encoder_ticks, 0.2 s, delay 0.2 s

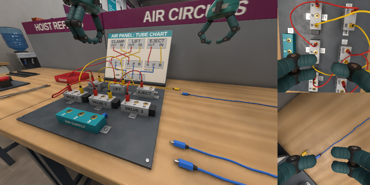R joints 109 43 -90 30 -79 96 -29, 643 -317 1072, 2 -10 -99, -79 -61 4, 20, tips 0 -19 129, 12 18 131, -12 18 130. L joints 109 47 -81 70 -78 98 28, 557 164 1070, -1 9 -100, 95 -30 -3, 20, tips 0 19 130, 12 -18 131, -12 -18 131. Torso joints 474. Base. Head 0 26. Camera 200 0 1058, 90 0 -43, 0 -100 0
3284,2540,1030,2395,1151,3138,1720,20,0,-19,129,12,18,131,-12,18,130,3292,2588,1127,2846,1158,3159,2369,20,0,19,130,12,-18,131,-12,-18,131,474,0,0,2048,2049,2341

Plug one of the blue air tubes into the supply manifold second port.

3282,2532,1029,2375,1150,3138,1708,20,0,-19,129,12,19,130,-12,19,130,3293,2581,1126,2838,1158,3160,2368,20,0,20,129,12,-18,131,-12,-18,131,474,2,-2,2037,2048,2341
